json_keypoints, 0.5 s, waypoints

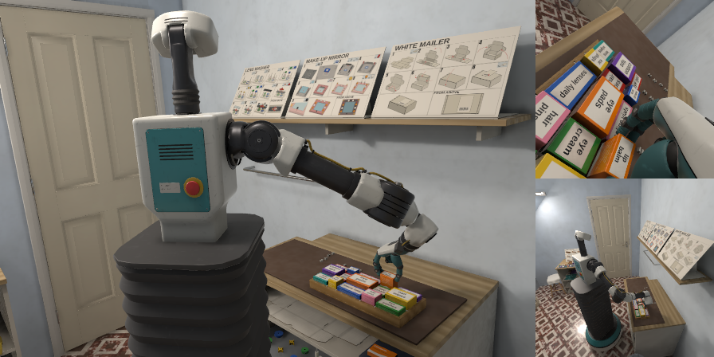R 323 -526 95, 12 -2 -99, 62 78 6, 46, tips 15 15 124, 24 76 125, 7 76 125, -10 41 58, -22 41 53. Base. Camera -900 -364 699, 96 18 -21, 17 -98 -6
{"arm": {"points": [309.1, -523.7, 213.8, 303.0, -551.1, 92.6, 343.9, -500.0, 96.7], "thumb": [15.1, 15.2, 124.3], "index": [23.7, 75.9, 125.3], "middle": [6.8, 75.7, 125.1], "ring": [-9.7, 41.5, 58.2], "little": [-21.8, 40.9, 52.7]}, "base": [0.0, 0.0, 0.000]}

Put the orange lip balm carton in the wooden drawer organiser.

{"arm": {"points": [318.3, -526.5, 205.7, 308.6, -546.5, 85.0, 340.6, -506.7, 86.7], "thumb": [15.2, 21.9, 123.6], "index": [23.2, 73.4, 124.8], "middle": [6.6, 72.2, 124.4], "ring": [-9.8, 41.0, 58.7], "little": [-21.4, 40.6, 52.9]}, "base": [0.1, 0.1, 0.000]}
